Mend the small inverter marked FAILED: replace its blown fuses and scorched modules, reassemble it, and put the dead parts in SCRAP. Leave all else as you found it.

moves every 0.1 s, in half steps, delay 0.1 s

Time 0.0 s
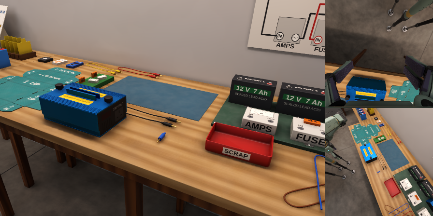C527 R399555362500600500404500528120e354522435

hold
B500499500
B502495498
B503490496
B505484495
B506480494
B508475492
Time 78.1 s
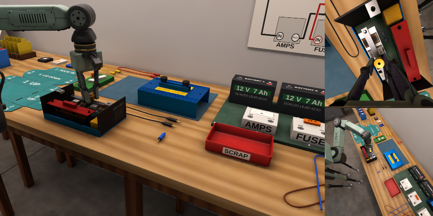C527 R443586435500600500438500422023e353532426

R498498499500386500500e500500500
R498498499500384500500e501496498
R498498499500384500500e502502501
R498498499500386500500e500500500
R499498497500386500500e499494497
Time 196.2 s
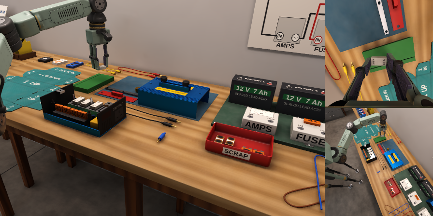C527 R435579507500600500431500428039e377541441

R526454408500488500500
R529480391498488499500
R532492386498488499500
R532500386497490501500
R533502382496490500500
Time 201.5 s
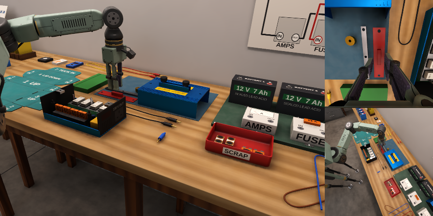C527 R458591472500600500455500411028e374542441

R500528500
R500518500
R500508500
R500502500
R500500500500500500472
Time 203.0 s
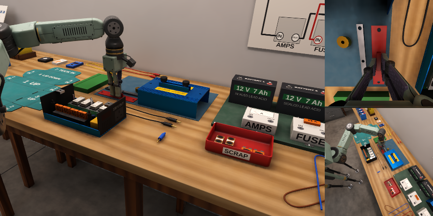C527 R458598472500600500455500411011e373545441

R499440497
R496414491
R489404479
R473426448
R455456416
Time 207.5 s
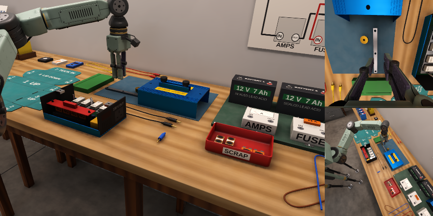C527 R462585480499600498456498410029e382541443

R502516504
hold
hold
hold
hold
R498518499
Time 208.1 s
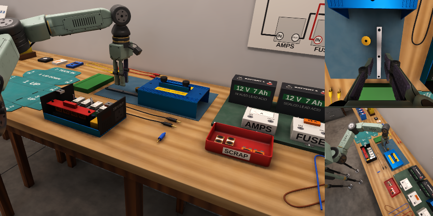C527 R463589481500600500456500410029e382542443

R498536499
R499540502
R499534502
R500526500
R500516500
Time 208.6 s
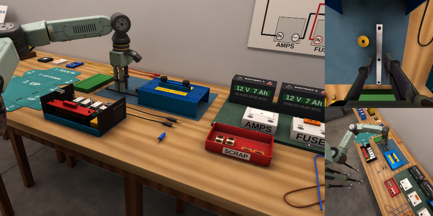C527 R462598481500600500456500410029e381546444

R500508500
hold
R500502500500502500471
hold
hold
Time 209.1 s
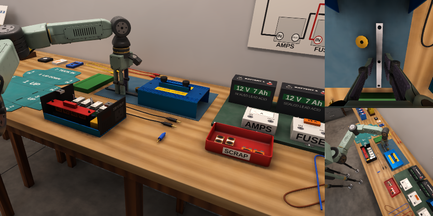C527 R462599481500600500455500410026e380547444

hold
hold
hold
hold
hold
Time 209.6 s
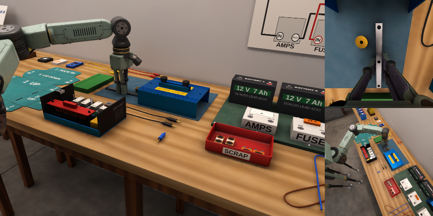C527 R462599481500600500455500411014e380547444

hold
hold
R500470500
R499438497
R493414481
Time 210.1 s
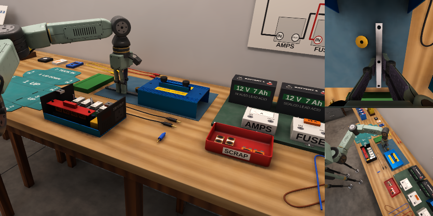C527 R462595481500600500455500410014e381544443

R484408462
R473434429
R462468402
R456490391
R453498389
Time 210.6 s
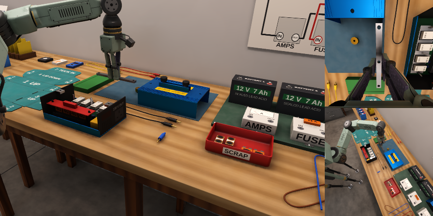C527 R455579464500600501455501411014e368535436

R455502390
R459502395
R466500414
R474500439
R487500468
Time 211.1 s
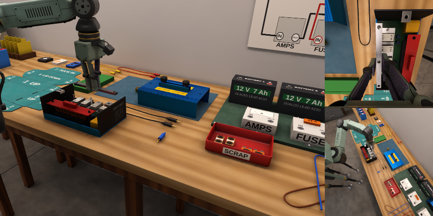C527 R444579437500600501455501411014e354534428

hold
hold
hold
R500520500498500499500
R500540500499500497500
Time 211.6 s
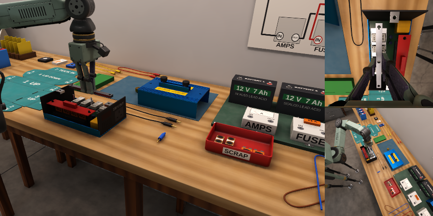C527 R442579435500600500455500411014e354535428

R500540500499500497500
R500528500
R500522500
R500518500
R500510500
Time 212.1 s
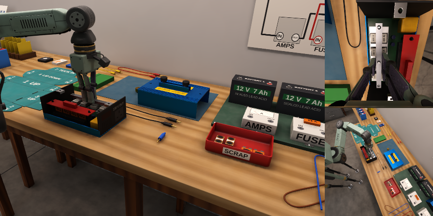C527 R443588435501600499455499411014e352540429

hold
hold
R500504500498500499512
hold
R500502500
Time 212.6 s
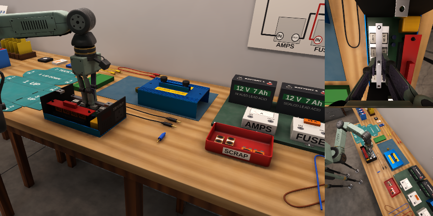C527 R442589435501600499455499411015e353540429

hold
R500498500
R501470503
R507444511
R531454545
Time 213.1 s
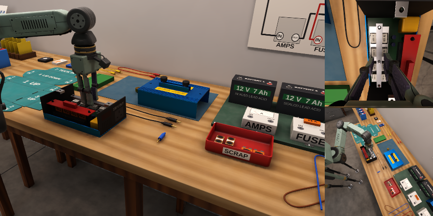C527 R443585435501600499455499411026e354537429

R556480581500500500504
R570498599
R571504602502500501505
R571504602
R571506602
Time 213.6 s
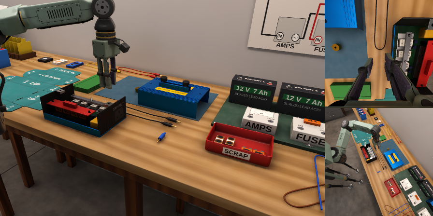C527 R459581458500600498455498411032e375536439

R571510602504500500503
R569516598504500500504
R553530577
R536542552
R518530528
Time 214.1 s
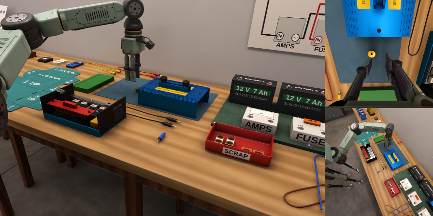C527 R476585482500600498455498411036e396540445

hold
R500502500
hold
hold
hold
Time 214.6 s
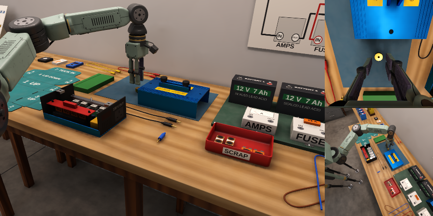C527 R478588484500600500455500411036e397541445

R500518500
R500536500
R499542502
R500536500
R501526498
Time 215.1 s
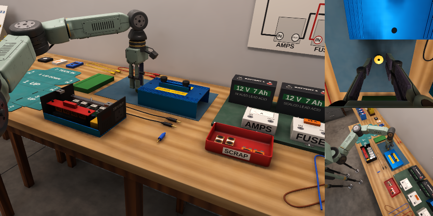C527 R478595484500600500455500410036e396545446

R500518500
hold
hold
R500500500502500501464
hold
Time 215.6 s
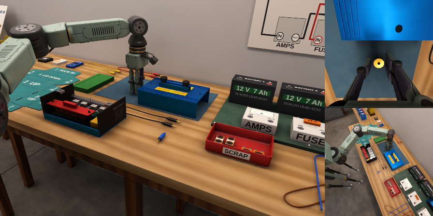C527 R478599484500600500455500411036e396546446

hold
hold
hold
hold
hold
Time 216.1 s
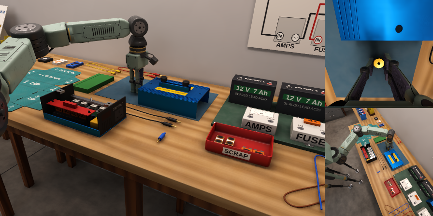C527 R478599484500600500455500411023e396546446

hold
hold
hold
R500472500500490500500
R500444500500474500500
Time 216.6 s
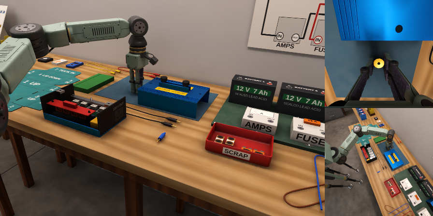C527 R478598484500600500456500410023e396544446

R498432496500444500500
R495436492500418500500
R486448477498404499500
R475466464498400499500
R465478453500398500500
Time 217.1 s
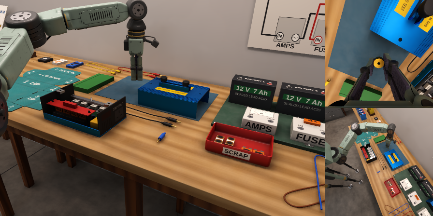C527 R475582480500600500522500402023e393534443

R461488445500400500500
R458496439498400499500e442486481
R455498435498398499500e440498482
R457500436497402501500e444504484
R455500435497400501500e444498480
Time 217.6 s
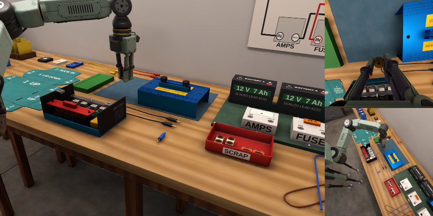C527 R464580465501600501592500461023e376529437

R455500435497400501500e445502478
R455500435498400499500e447500475
R457500436498400499500e449504476
R457500436497400501500e451508477
R459500437497404501500e453504473
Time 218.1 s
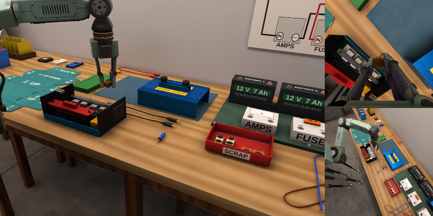C527 R453580448501600501590499544023e364529432

R462500444498412499500e456486464
R471500456498432499500
R479500469497452501500
R491500485497476501500
hold
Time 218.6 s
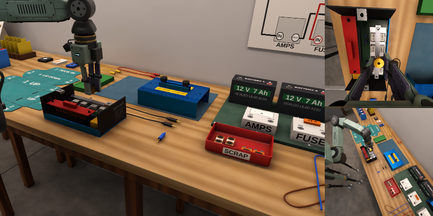C527 R443580435500600500536500593023e353525423

R499500502500498500500
hold
hold
R500512500
R500526500
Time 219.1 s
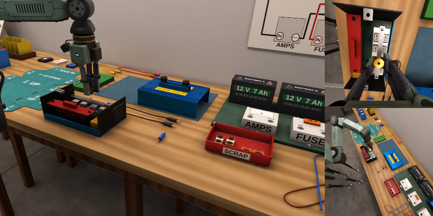C527 R443580435500600500535500594023e353525422

R500528500
R500522500
hold
R500504500
hold
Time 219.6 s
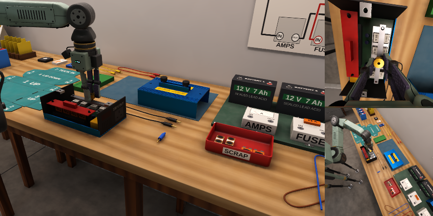C527 R443585435500600500535500594023e353527423

hold
R500504500500548500500
R500504500500596500500e499554528
R500504500500614500500
R500504500500612500500
R500504500501614498500e504542517
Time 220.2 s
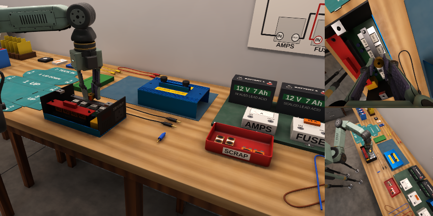C527 R443585435500600500590500543023e353538429

R500504500501616498500e502524508
R500504500501616498500e500504500
R502504501501616498500e501508503
R502504501501614498500e499508502
R502504501501616498500e501510503
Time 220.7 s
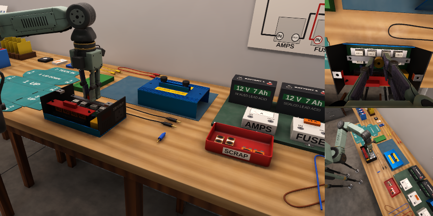C527 R443585435500600500580500440023e354541430

R502504501501614498500e498502499
R502504501501614498500e498502499
R502504501501612498500e498502499
R502504501501614498500e497500498
R502504501501616498500e497506501
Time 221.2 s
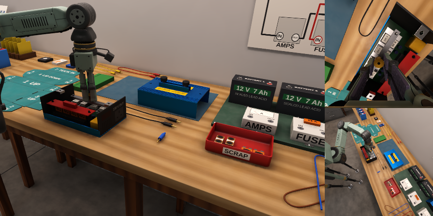C527 R442585435500600500486500401023e354540430

R502504501501616498500e498496496
R502504501501618498500e499508502
R503504499501614498500e499508502
R503504499501614498500e499508502
R501504498501616498500e501500498
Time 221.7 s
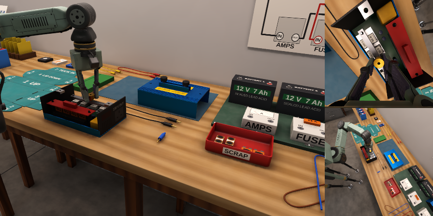C527 R443585435500600500406500465023e354541430

R501504498500616500500e497498498
R501504498500614500500e497504501
R501504498501614498500e497502498
R501504498500616500500e498510503
R500504500500614500500e504530512
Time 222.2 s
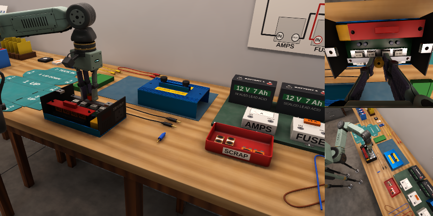C527 R443585435500600500425500566023e354541430

R500504500500606500500
R500504500500568500500
hold
hold
hold
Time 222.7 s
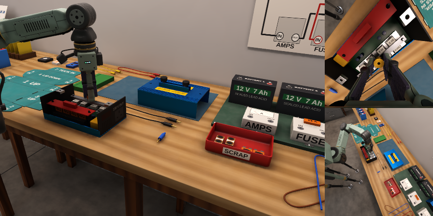C527 R443585435500600500466500594023e355547433

R500504500500452500510
R500504500500402500508
R500504500500382500500e488442474
R500500500498384499500
R500498500498384499500
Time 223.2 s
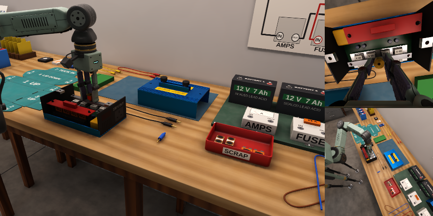C527 R443586435500600500409500541031e353536428

R500498500500380500500e497464482
R500498500500380500500e498476487
R500500500500380500500e498494496
R500500500500380500500e499504502
R500500500500382500500e497502501
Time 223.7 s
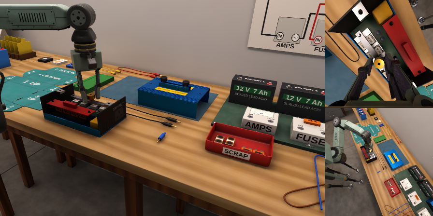C527 R443586435500600500424500435031e353531426

R500498500500382500500e498506503
R500500500500382500500e498498499
R500500500500382500500e499494497
R500500500500380500500e499504502
R500500500500380500500e499496497
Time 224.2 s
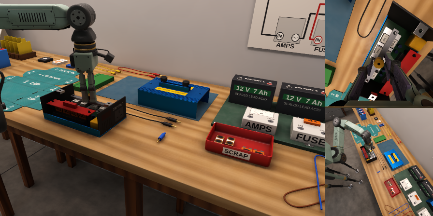C527 R443586435500600500525500403031e353531426

R500500500498380499500e499496497
R500498500500382500500e496506502
R500500500500382500500e499506502
R500500500500384500500e500500500
R500498500500382500500e500498500
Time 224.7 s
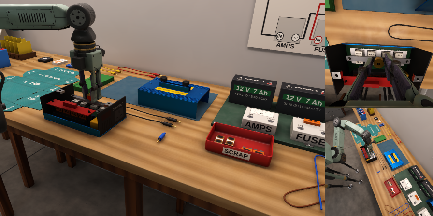C527 R443586435500600500598500481031e353531425

R500500500500380500500e501496498
R500502500498384499500e500502500
R500500500498382499500e500500500
R500498500500398500469e500500500
R500500500500482500500
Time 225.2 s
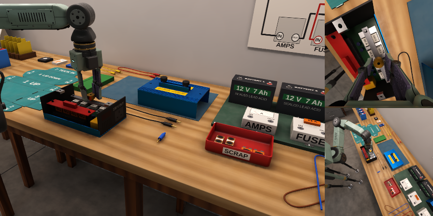C527 R443585435501600500563499578031e353531425

R500500500500572500500
R500500500500612500500e506558529
R502500501500618500500e506550525
R502500501502618501500e505518510
R502500501503620499500e499494497
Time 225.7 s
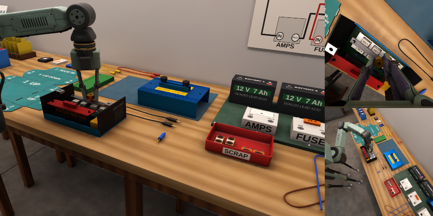C527 R442585435500600500600500498023e354541430

R502500501501618498500e498500499
R502500501500618500500e500500500
R503500499500620500500e500498500
R503500499500620500500e499504502
R503500499500616500500e498498499
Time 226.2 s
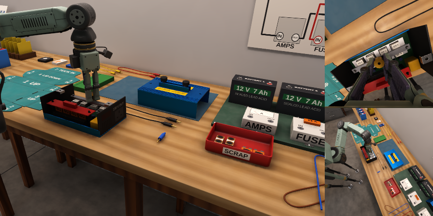C527 R443585435500600500541500409023e354541430

R501500498500618500500e499504502
R501500498500620500500e497502501
R501500498500618500500e500500500
R501500498500618500500e498498499
R501500498500618500500e498498499
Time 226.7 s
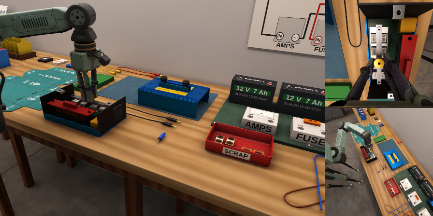C527 R443586435500600500436500423023e354541430

R501500498501620498500e497506501
R500500500501620498500e499498497
R500500500500620500500e498492496
R500500500500620500500e498498499
R500500500501620498500e497500498
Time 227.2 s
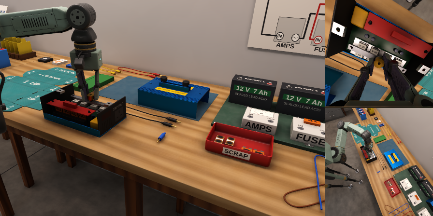C527 R443586435500600500403500525023e354541430

R500500500501618498500e501508503
R500500500500618500500
R500500500500612500500
R500500500501570498500
hold
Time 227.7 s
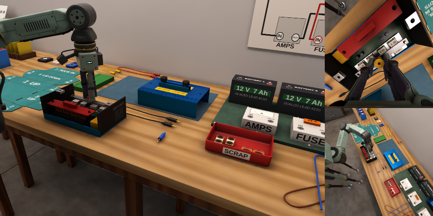C527 R443586435500600500465500594023e355548433

hold
R499500502500500500500
hold
R500500500500492500510
R500500500500450500509e493472489
R500500500500406500500
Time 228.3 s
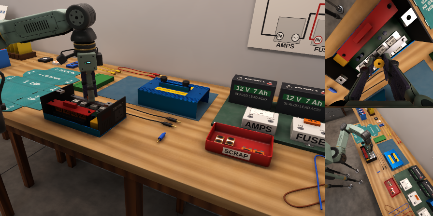C527 R443586435501600500460500591026e355548433

R500500500500386500500
R500500500498380499500
R500500500498382499500e494440471
R500500500500382500500e496458479
R500498500500380500500e498476487
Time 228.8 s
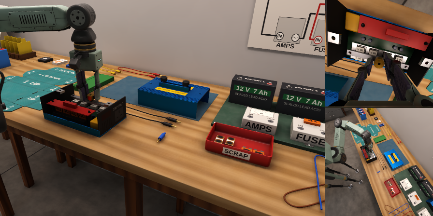C527 R443586435500600500400500496032e353532426

R500500500498382499500e499498497
R500500500500382500500e499504502
R500500500500384500500e500498500
R500500500500380500500e500498500
R500500500500382500500e498500499
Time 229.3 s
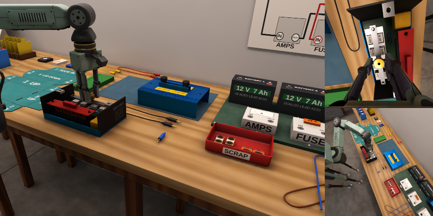C527 R443586435500600500460500408032e353531425

R500500500500382500500e498500499
R500498500500382500500e498508503
R500498500498382499500e498498499
R500500500498382499500e499496497
R500500500500382500500e501504503
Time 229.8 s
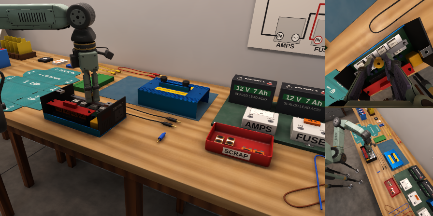C527 R443585435501600500565499424032e353531425

R500500500500380500500e501506503
R500500500500382500500e500500500
R500500500500380500500e500500500
R500500500500382500500e501496498
R500500500498380499500e500502500
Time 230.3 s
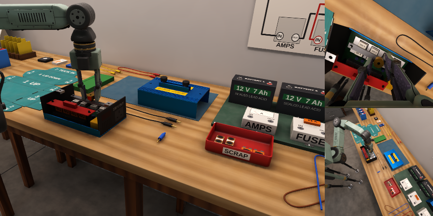C527 R443585435501600500597499526032e353531425

R500500500498382499500e501498498
R500500500500400500468e502500501
R500500500500482500500
R500500500500570500500
R500500500500610500500e507556528
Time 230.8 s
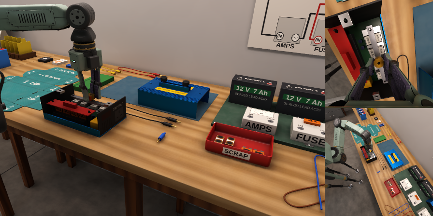C527 R443585435501600500579499561024e353535427

R502500501500618500500e505538519
R502500501500622500500e504518509
R502500501502620501500e499502502
R502500501503620499500e501508503
R502500501501618498500e500502500
